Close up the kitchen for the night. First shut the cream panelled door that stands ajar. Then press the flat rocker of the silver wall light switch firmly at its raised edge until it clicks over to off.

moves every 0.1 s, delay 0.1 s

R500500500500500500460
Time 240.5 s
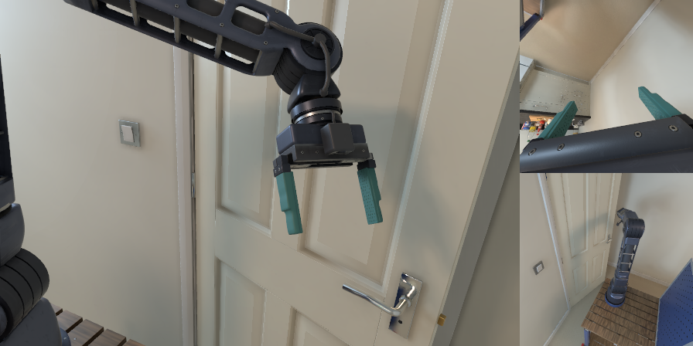C520 R529553340519582446592504538110e396477372

R504503503502501499460
R512507509505502497460
R517510513510504494500
R519510515514505492500
R517510514517506490460
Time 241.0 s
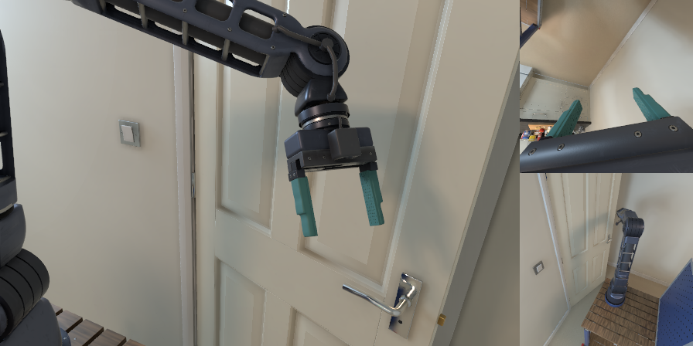C520 R533556344521585452594497535080e399477372

R517509514519506490460
R516509513520506491460
R516509514520506492460
R516509514520506493464
R516509515520507493500
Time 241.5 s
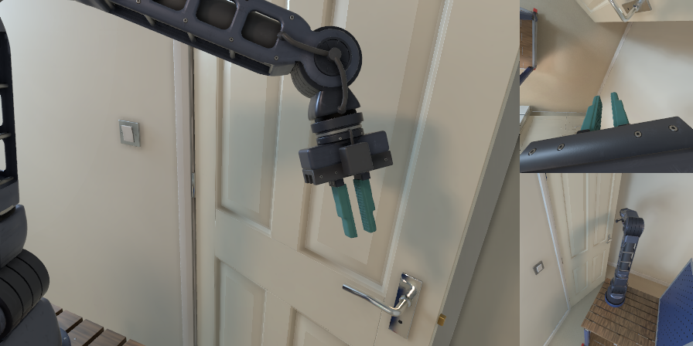C520 R541560350529593476595476522008e401477371

R518510515519509494500
R521512516518512494500
R525514518515515496500
R527515519513517496500
R528515520512517496500
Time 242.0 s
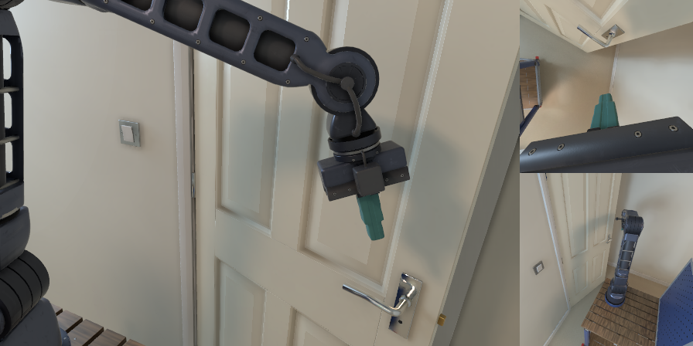C520 R550565357535594496594465497000e408478371

R527514519513516495500
R525512519515514493500
R523510517517512492500
R521508516518510491500
R520508516519509491500
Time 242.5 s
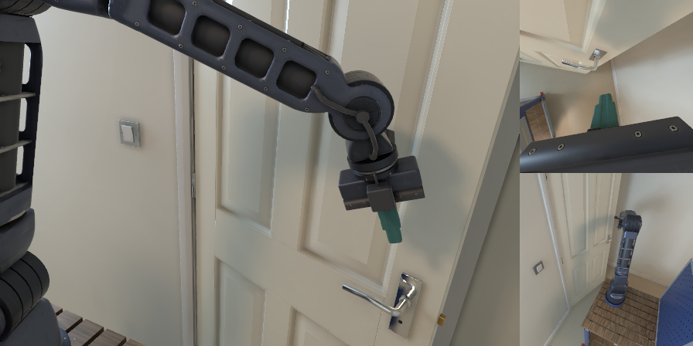C520 R561571366543590508586461467000e417480371

R519507516519509491500
R519506515519509492500
R520506516519508493500
R520506516519508495500
R521506517516507496500
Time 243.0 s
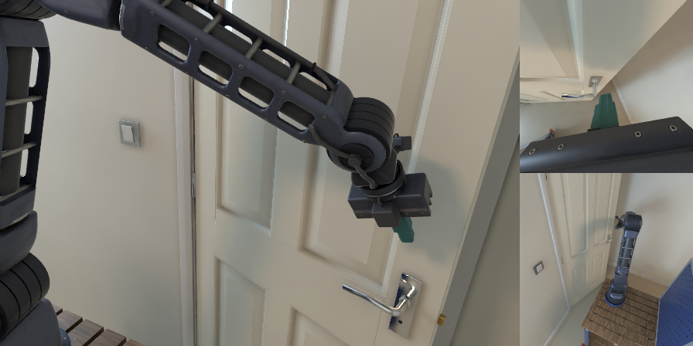C520 R570574373556579527576465445000e421481369

R521506518512506498500
R517505515508504498500
hold
hold
hold
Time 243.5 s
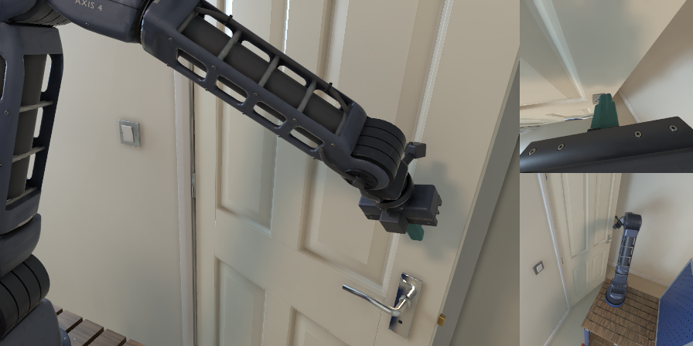C520 R577577380560572534570472435000e428483367

R501499501
R506499506
R511499512500499501500
R515499516
R516498518
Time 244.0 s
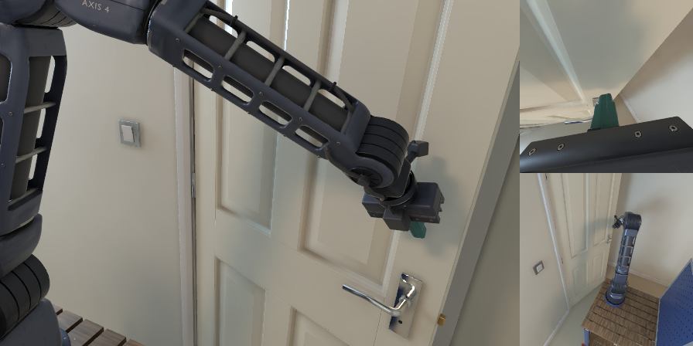C520 R580576382560573534571472435000e429484368

R516498518
R517498519500498500500e515505500
R520500522500496500500
R524500527500495499500
R527500532500494499500
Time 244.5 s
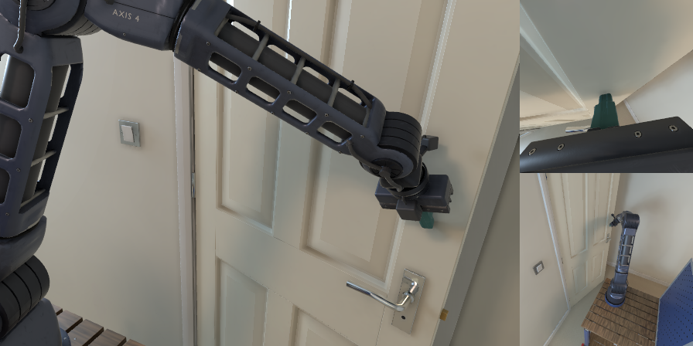C520 R588576391558573536573473437000e436486369

R529500536500493499500
R531500539500492499500
R530500541500492500500
R529500542500492500500
R528500542500492499500
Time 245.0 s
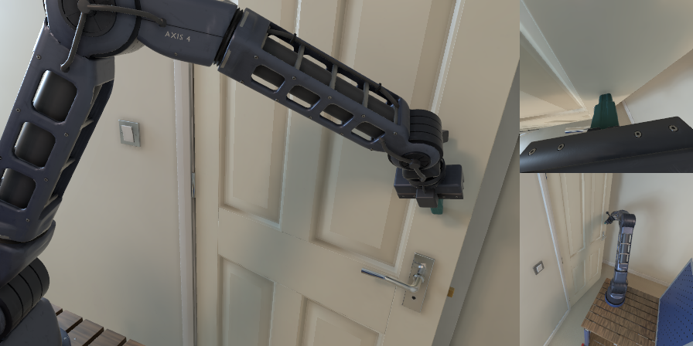C520 R601576408554573542579472446000e449492371

R526499541500492499500
R524499539500492499500
R520499535500493499500
R518500531500494499500
R514499528500495499500
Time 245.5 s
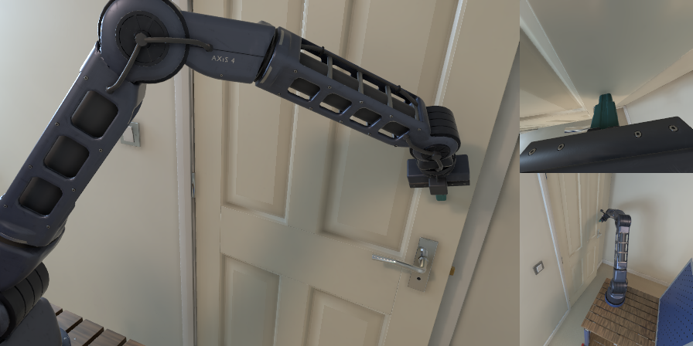C520 R611576425549572548585471456000e462500376

R513500525500496500500
R510499521500497500500
R509500518500497500500
R508499517500497499500
R507500516500497499500
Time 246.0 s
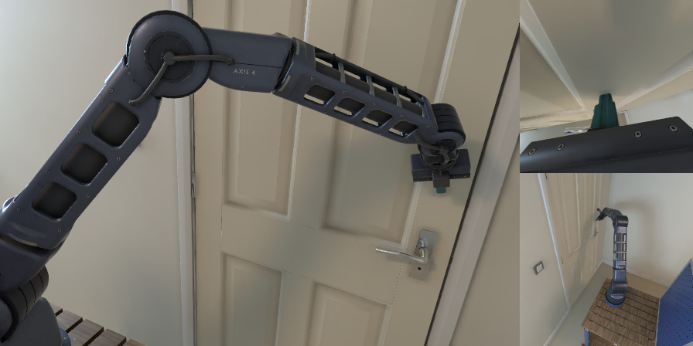C520 R616576435546572551588471461000e469505380

R509500521500497499500
R509500520
R506500515501498500500
hold
hold
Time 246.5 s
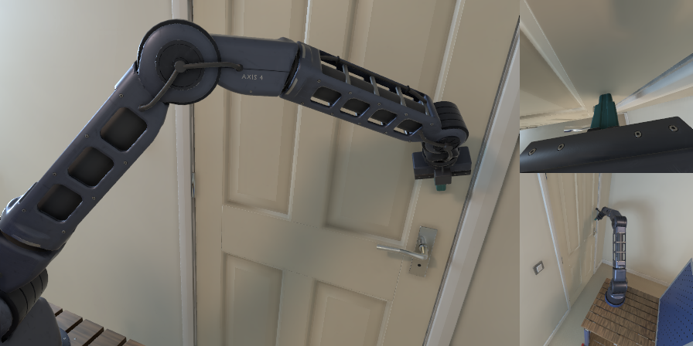C520 R618576439544573552589471465000e472507382

hold
R498500501
R489500490501500498500
R473499477500501499500
R458497468498502500500
